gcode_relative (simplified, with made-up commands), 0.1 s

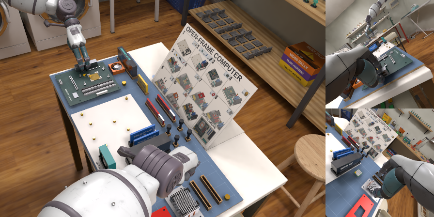R 750 -416 181, 1 -1 -100, 92 40 0, 48, tips 22 24 154, 30 92 155, 6 92 155. L 659 309 42, 5 -40 -92, -9 91 -40, 18, tips 22 -40 153, 30 -78 155, 6 -78 154. Camera 501 -738 926, 33 58 -75, 91 -41 8

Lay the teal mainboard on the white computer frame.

T1 G91 G1 X0.1 Y0.1 Z0.0 A0.0 B0.0 C0.0 S47.8
T2 G91 G1 X0.0 Y-0.1 Z1.9 A0.0 B0.0 C0.0 S3.5
